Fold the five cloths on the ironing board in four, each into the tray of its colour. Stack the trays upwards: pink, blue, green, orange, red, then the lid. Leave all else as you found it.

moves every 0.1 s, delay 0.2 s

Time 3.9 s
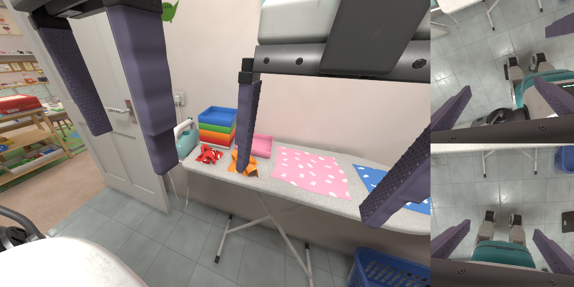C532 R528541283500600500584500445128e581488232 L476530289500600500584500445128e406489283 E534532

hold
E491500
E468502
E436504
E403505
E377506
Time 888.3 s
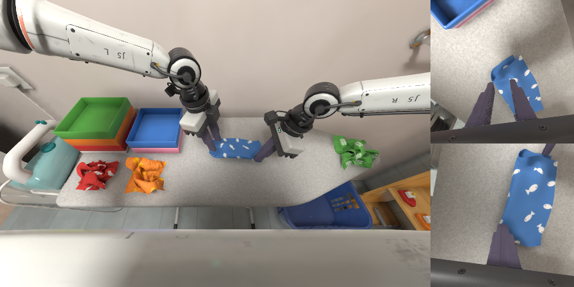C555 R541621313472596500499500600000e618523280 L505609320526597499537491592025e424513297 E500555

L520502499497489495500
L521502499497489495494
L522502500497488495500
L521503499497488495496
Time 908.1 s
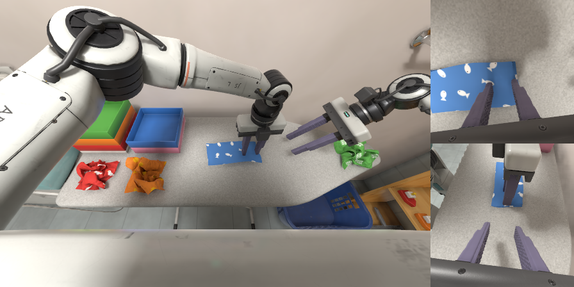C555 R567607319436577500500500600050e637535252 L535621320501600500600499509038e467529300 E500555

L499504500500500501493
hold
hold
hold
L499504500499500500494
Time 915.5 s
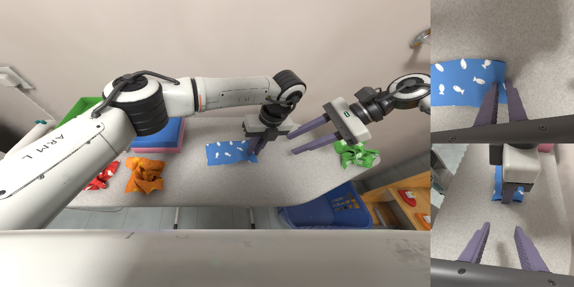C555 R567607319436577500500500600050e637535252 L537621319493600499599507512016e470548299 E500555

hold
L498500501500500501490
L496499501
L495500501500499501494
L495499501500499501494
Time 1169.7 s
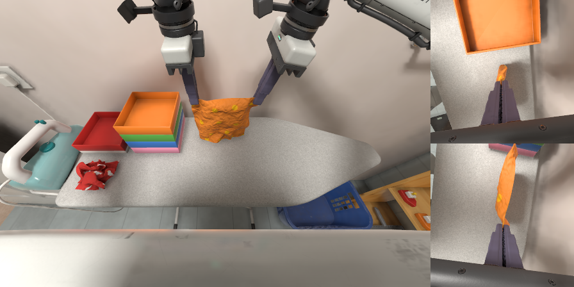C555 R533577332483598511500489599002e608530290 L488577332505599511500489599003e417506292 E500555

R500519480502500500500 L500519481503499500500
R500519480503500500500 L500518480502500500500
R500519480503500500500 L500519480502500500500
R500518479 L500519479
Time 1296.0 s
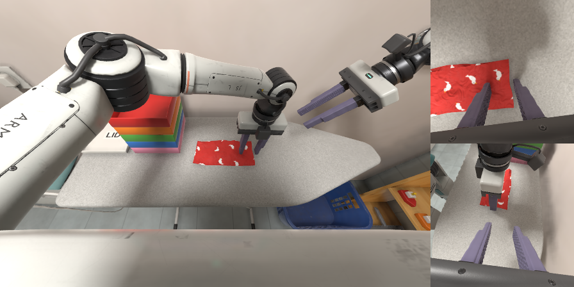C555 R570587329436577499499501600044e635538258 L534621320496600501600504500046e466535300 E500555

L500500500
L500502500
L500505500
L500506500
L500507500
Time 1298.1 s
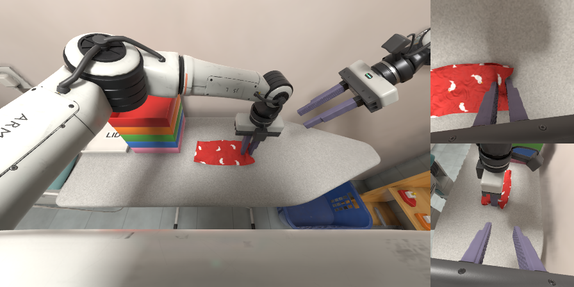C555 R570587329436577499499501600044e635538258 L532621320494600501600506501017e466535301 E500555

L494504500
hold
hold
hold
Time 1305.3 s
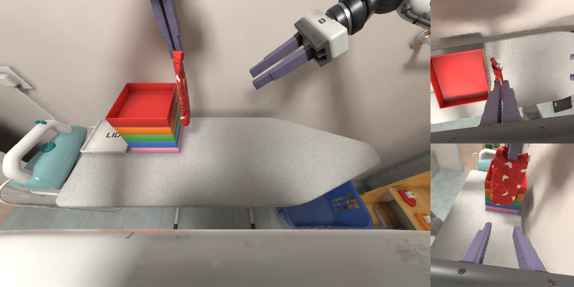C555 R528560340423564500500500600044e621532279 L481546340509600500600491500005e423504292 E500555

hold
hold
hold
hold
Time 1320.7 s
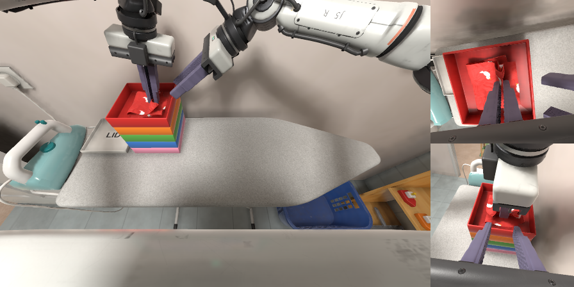C555 R474567339423564500500500600044e589528299 L457578340481598501598519501011e411514292 E500555

L504499500500500499512
L502498500
L501496500500500498500
L501494500
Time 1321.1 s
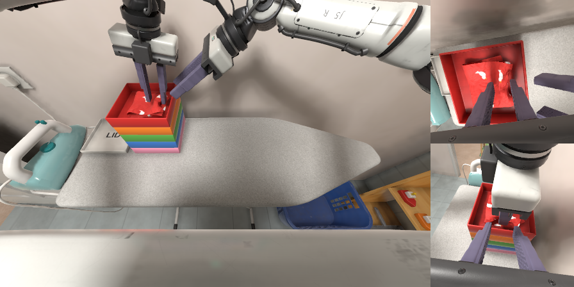C555 R474567339423564500500500600044e589528299 L458577340482598500598518501033e412513292 E500555

L500493500500500498503
L501493500
L500492500500500499500
L501492500500500498500
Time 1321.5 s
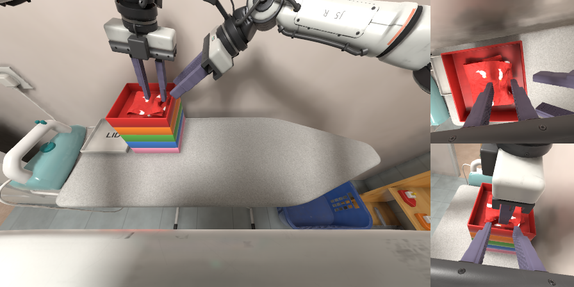C555 R474567339423564500500500600044e589528299 L458574340484599500599516501036e411513292 E500555

L500494500
L500497500
hold
hold
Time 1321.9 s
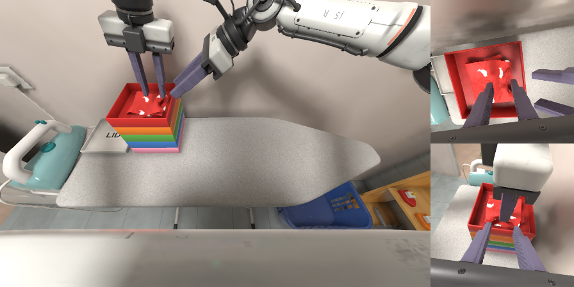C555 R474567339423564500500500600044e589528299 L458572340486599500599514501036e410512291 E500555

hold
R502499500 L498499500500495499503
R504498500 L496498500500490498505
R505497500500500501500 L495497500500488498500e497496497
R506497500 L496497500500487498507
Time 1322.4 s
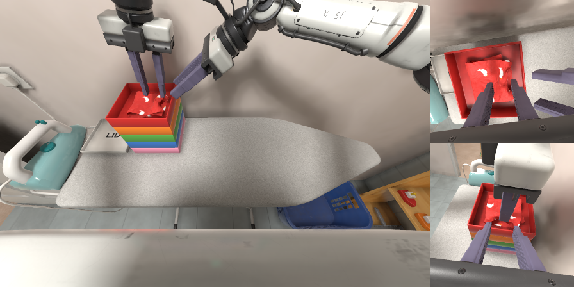C555 R475567339423564500500500600044e590528299 L458571340487599500599513508036e410512291 E500555

R506498500499500502500 L496497501500486498500
R505498500 L495497501501485498503
R505498500500500501500 L494498500501484498500
R506496500 L494499499500484497500
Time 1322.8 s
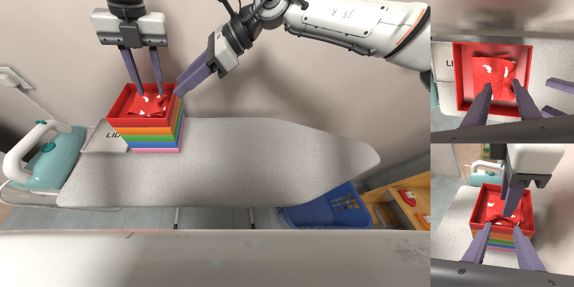C555 R478566339422563499500501600044e593529298 L456570340491600498595510529046e408511289 E500555

R506496500500500501500 L494500500500483498500
R505497500500500502500 L493500500501483498505
R505498500 L492500500502483498500
R505497499500500501500 L492500500502482499500
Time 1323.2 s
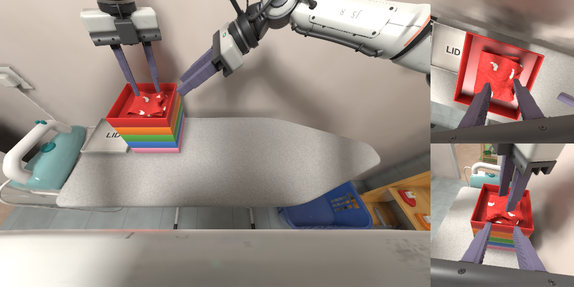C555 R480564339421561500500500600044e595530297 L453570340494600497587507549051e405512288 E500555

R505497499 L492501500501482499500
R505498500500500501500 L493501501501483498505
R505498500 L493501501501483498500
R505498500500500501500 L492501500501482499500e493497493
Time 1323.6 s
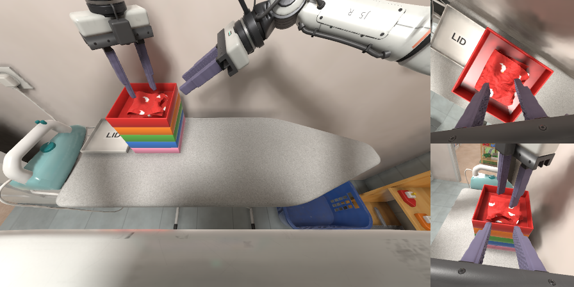C555 R482563339420560500500500600044e597530296 L449570340498600498568503573056e401512286 E500555

R505497500 L492501500501482499500
R505497499500500501500 L492501500501483499504
R504497499 L492503500501483500500
R504498500 L492503500500484500500
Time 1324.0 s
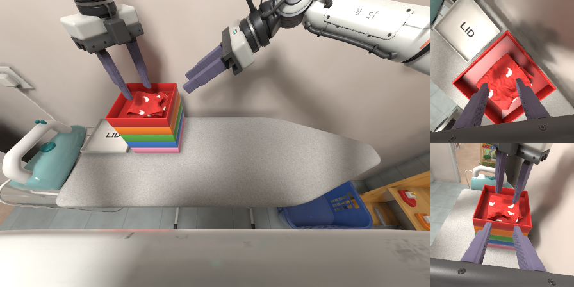C555 R485562339419559500500500600044e599530295 L446570340500600499546500589060e398511283 E500555

R504498500 L493503501500484500500
R504497500500500501500 L493503501500485500503
R504497500 L493503500500486500500
R504498500 L493504500500486500500
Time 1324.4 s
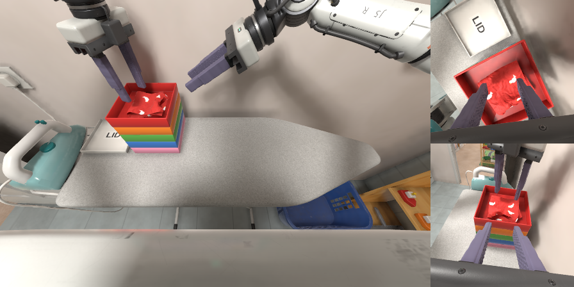C555 R486561339419558500500500600044e601531294 L443572340500600500523500597063e396512282 E500555

R503499500 L494504500500487500500
R503498500 L495504500500489500500
L497502500500493501500
hold
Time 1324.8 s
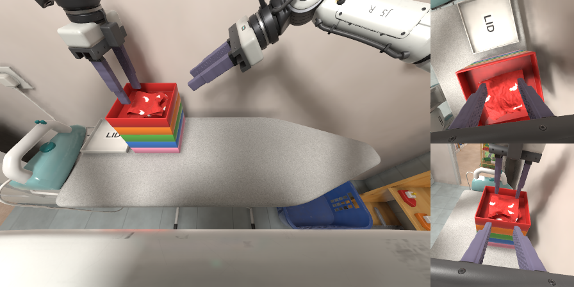C555 R488560339418558500500500600044e602531294 L440573340500600500504500600063e395512281 E500555

L500500500500500500500
hold
L500501500
L500505500
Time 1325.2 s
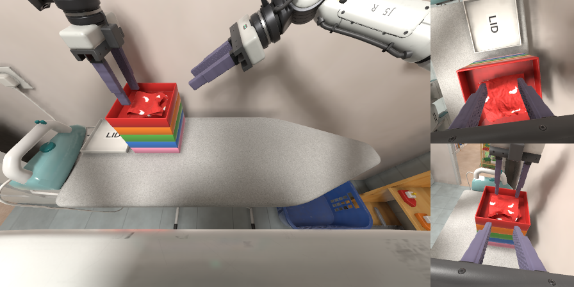C555 R488560339418558500500500600044e602531293 L440574340500600500501500600063e395512281 E500555

L500509500500500500503
L499511500
L499512500e498502499
L500512500e498501498
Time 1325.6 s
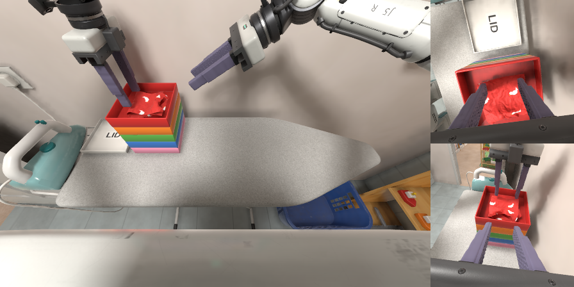C555 R488560339418558500500500600044e602531293 L440577340500600500502500600063e394514281 E500555

L500510500
R500500500 L500506500
L499504500500500499500
hold
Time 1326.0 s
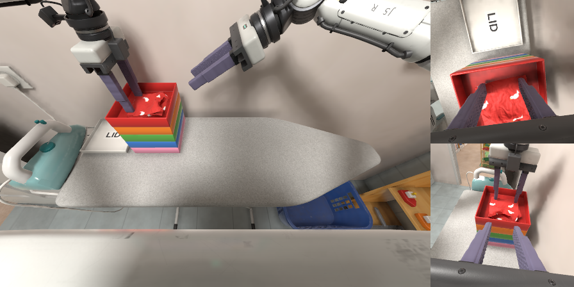C555 R488560339418558500500500600044e602530294 L440580340500600500502500600066e394514281 E500555

hold
hold
L500502500
L500503500
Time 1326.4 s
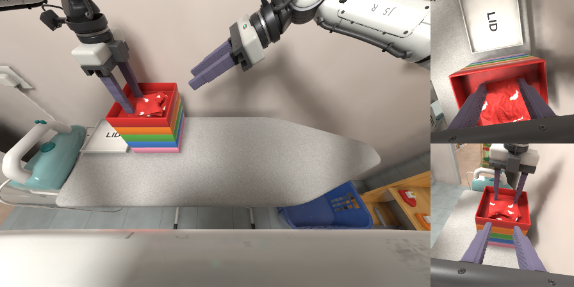C555 R488560339418558500500500600044e602530294 L439581340501600500502500600066e393515280 E500555

L500505500
L500505500
hold
L500505499
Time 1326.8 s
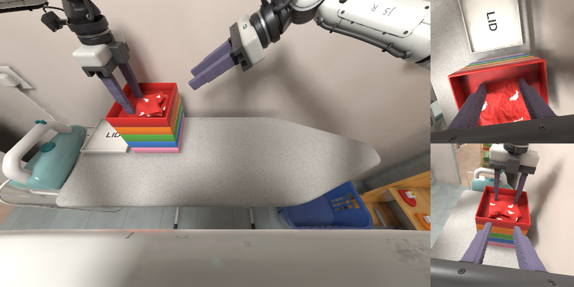C555 R488560339418558500500500600044e602531294 L439582340501600501502499600066e393515281 E500555

hold
hold
L500494500
L501488499498500501497
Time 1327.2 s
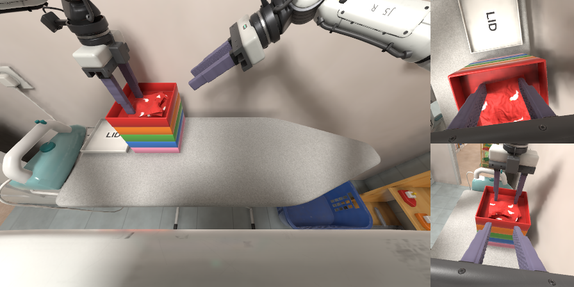C555 R488560339418558500500500600044e602531294 L440582340501600501502499600066e393515280 E500555

L503487500
L506488500
L510490500499500500500
L514493500
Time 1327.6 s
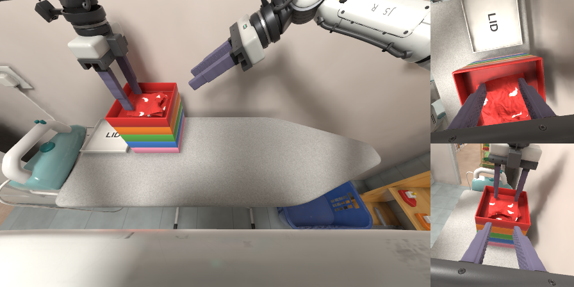C555 R488560339418558500500500600044e602530294 L441576340500600499502501600063e395513281 E500555

L518495500
L521497499
L520499500
L519501500
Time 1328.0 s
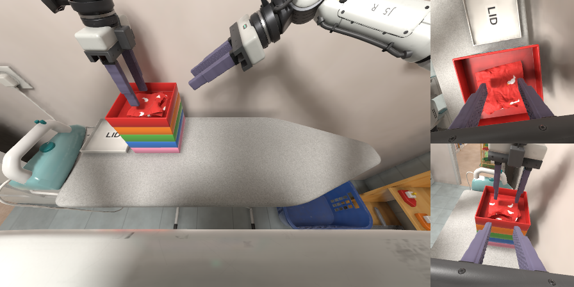C555 R488560339418558500500500600044e602530294 L449574340500600499502501600063e399511284 E500555

L517502500
L516503500
L515504500
L513504499
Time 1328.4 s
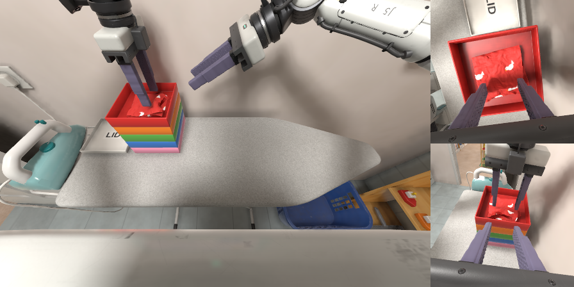C555 R488560339419558500500500600044e602530294 L456575340500600499502501600063e404511287 E500555

L507503500
L502501500
hold
hold
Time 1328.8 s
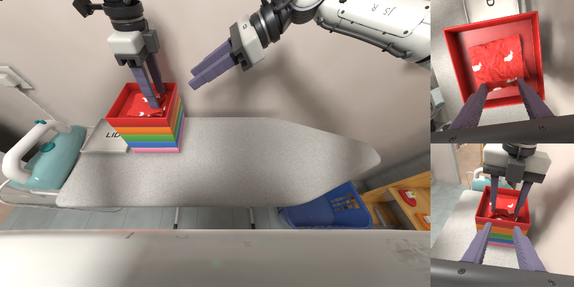C555 R488560339418558500500500600044e602530293 L459576340500600499502501600063e406511288 E500555

L500505500501500500500
L501510500e499500499
L501512500
L501510501501500500500
hold
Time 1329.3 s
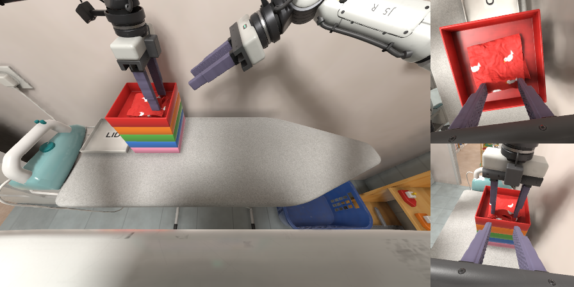C555 R488559339418558500500500600044e602530293 L460580340500600500501500600063e406511288 E500555

L500502500
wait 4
L500501500
L500502500
L500502500
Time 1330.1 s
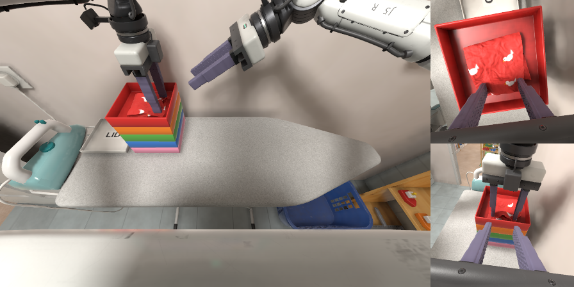C555 R488559339418558500500500600044e602530294 L460581340500600500501500600063e405512288 E500555

L500502500
hold
L500502500
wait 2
L499502500500500500504
hold
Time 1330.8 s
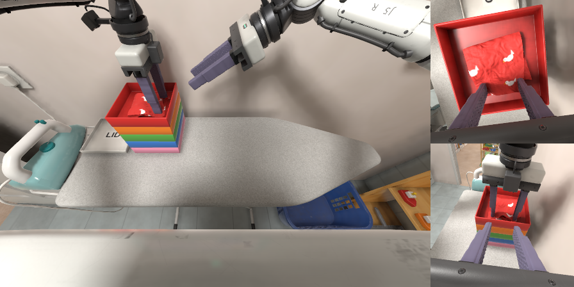C555 R488559339418558500500500600044e602530294 L460581340500600500501500600063e405512288 E500555

L500502500500500500508
hold
L500502500500500500504
hold
hold
